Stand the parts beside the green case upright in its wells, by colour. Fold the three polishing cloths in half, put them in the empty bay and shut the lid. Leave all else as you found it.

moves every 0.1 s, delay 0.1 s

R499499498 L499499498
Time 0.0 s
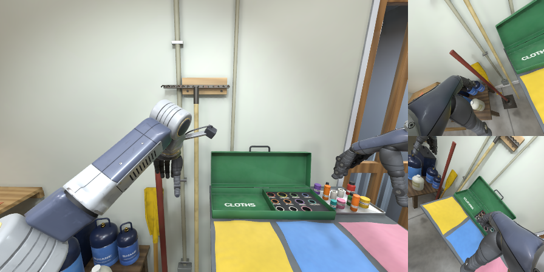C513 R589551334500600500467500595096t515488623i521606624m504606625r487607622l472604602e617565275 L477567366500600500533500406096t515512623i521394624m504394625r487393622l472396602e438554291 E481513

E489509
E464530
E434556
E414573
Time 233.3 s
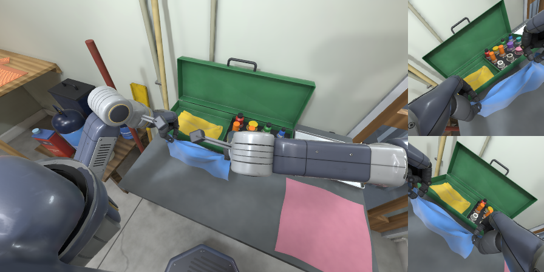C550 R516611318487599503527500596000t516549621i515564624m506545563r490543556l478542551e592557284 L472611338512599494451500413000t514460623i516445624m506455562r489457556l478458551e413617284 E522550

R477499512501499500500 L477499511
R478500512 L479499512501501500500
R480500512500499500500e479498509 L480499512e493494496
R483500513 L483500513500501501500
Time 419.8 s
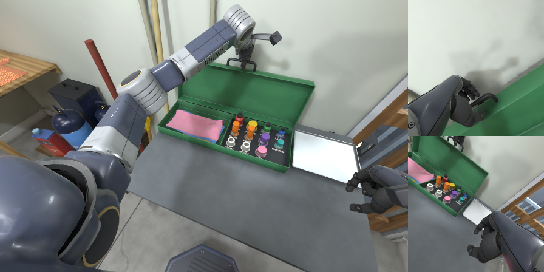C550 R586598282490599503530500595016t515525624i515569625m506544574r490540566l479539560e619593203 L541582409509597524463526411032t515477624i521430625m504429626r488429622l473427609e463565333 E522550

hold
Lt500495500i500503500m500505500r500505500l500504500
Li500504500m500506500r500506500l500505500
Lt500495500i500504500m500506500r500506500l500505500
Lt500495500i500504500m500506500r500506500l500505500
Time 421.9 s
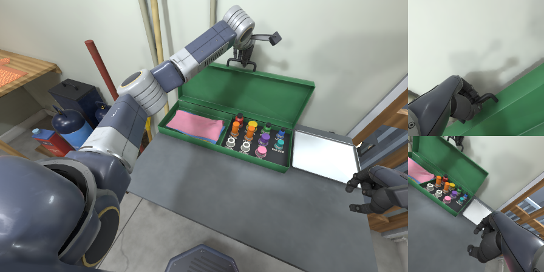C550 R586599282490599503530500595016t515525624i515569625m506544574r490540566l479539560e619593203 L542583409509597524463526411000t515461624i520447625m504448625r487444622l472447610e463565333 E522550

Lr500503499
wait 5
L498497498
hold
hold
hold
L498496497
L497496494
L495495491501500499500
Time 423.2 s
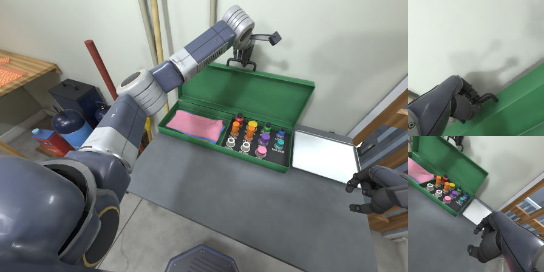C550 R586599282490599503530500595016t515525624i515569625m506544574r490540566l479539560e619593202 L541583409510597524463526411000t515461624i520447625m504448625r487444622l472447610e462565333 E522550

L494495487502500498500
L492495482502499498500
L491495479502499498500t502479491r501504498l501504499
L490496478502499498500e482505499
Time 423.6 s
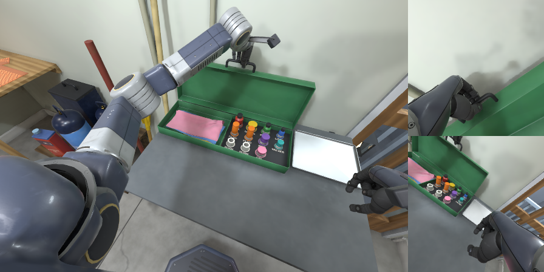C550 R586599282490599503530500595016t515525624i515569625m506544574r490540566l479539560e619593202 L539581403511596527463530412000t515461624i520447625m504448625r487444622l472447610e455568333 E522550

L490497478502499498500e483504499
L490498478502500498500t502478491r500502499
L490499478502500498500
L490500478502499498500
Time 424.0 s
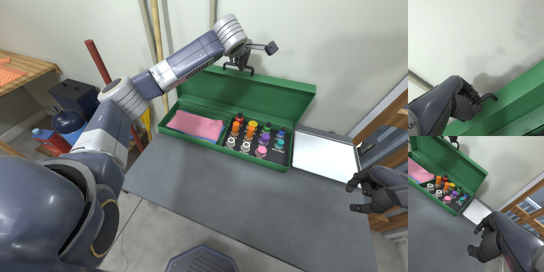C550 R586598282490599503530500595016t515525624i515569625m506544574r490540566l479539560e619593203 L535580394513594532463535414000t515462624i520447625m504448625r488445621l472448610e447571333 E522550

L490500479502499498500
L490501479502499498500
L491502479502499498500e486508496
L490503478502500498500e487506496
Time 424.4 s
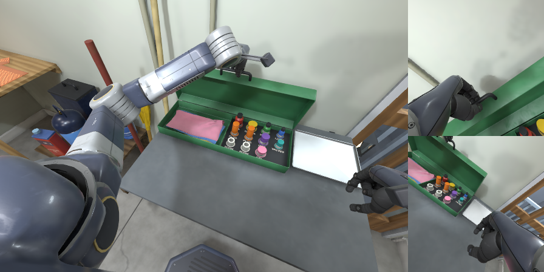C550 R586598282490599503530500595016t515525624i515569625m506544574r490540566l479539560e619593203 L532581385514592536464539415000t515462624i520447625m504448625r487445621l472448610e441574331 E522550

L490504478502500498500e489507496
L490505479502499498500
L491505480502499497500
L491506480502500497500i500508497m500504498
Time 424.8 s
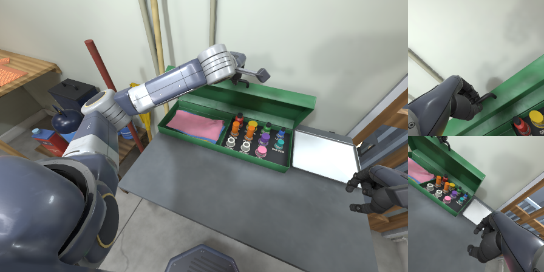C550 R586598282490599503530500595016t515525624i515569625m506544574r490540566l479539560e619593203 L528584376516590541465544417000t515462624i520448624m504448625r487445621l472448610e436579329 E522550

L491507480502500498500
L492506483502499498500
L494505487m501504498e494504497
L495503490500500499500i500507497r500501500e495501498
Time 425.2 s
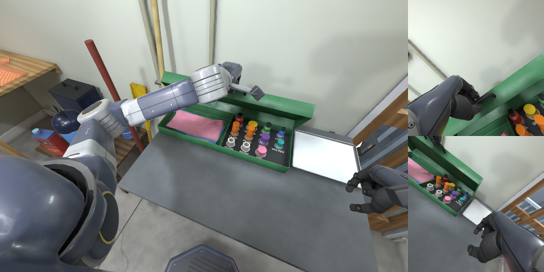C550 R586598282490599503530500595016t515525624i515569625m506544574r490540566l479539560e619593203 L525587369518588544466548419000t515462624i521448625m504448625r487445621l472448610e432583327 E522550

L496501493500500499500
hold
Lr500502499
hold
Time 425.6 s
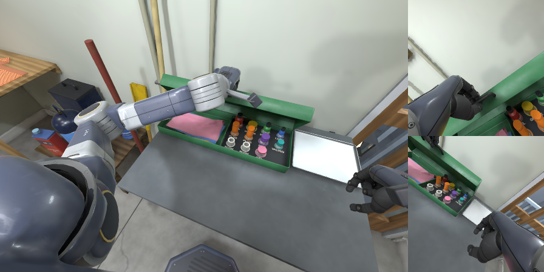C550 R586598282490599503530500595016t515525624i515569625m506544574r490540566l479539560e619593203 L524588367518588545466548419000t516462624i521448624m504449625r487445621l472448609e431583326 E522550

Ll501504498
hold
L498499497
L497500495500500498500m500503499
L496502493
L495505490501499498500
L494508487502499498500
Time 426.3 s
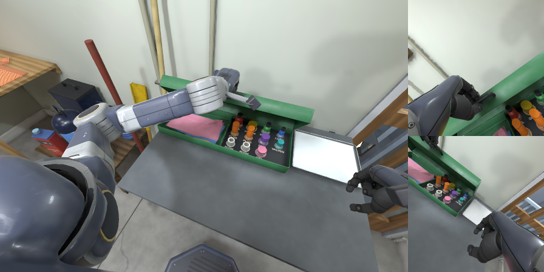C550 R586598282490599503530500595016t515525624i515569625m506544574r490540566l479539560e619593203 L524589366519587546466549420000t516462624i521448624m504449625r487445621l472448609e430585325 E522550

L493511484502500498500
L493513484502500498500l502504499
L493513484502499497500
L493513485502499497500e492513490
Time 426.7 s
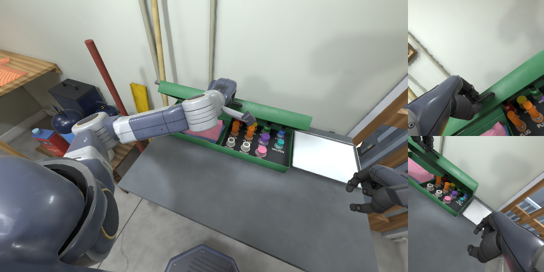C550 R586598282490599503530500595016t515525624i515569625m506544574r490540566l479539560e620593203 L521594360520584550467554422000t516461624i521448624m504449625r487445621l472448609e427592321 E522550

L493514486502500498500e491511489
L493515486502500498500e491513488
L494515486501500497500t501478491
L494515487501500497500
